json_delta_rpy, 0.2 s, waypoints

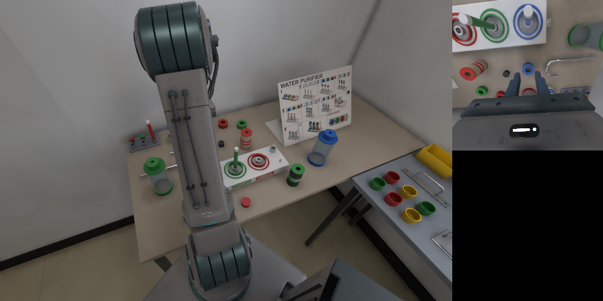R 406 -316 1048, -1 0 -100, 50 87 0, 30. Base. Head -52 49. Camera -29 88 1610, 40 -52 -75, -79 -61 0

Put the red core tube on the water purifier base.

{"arm": {"position": {"x": 58.8, "y": 12.5, "z": -4.0}, "rotation": {"roll": 0.0, "pitch": -0.3, "yaw": 0.0}}, "head": {"pan": 0.1, "tilt": 0.0}}
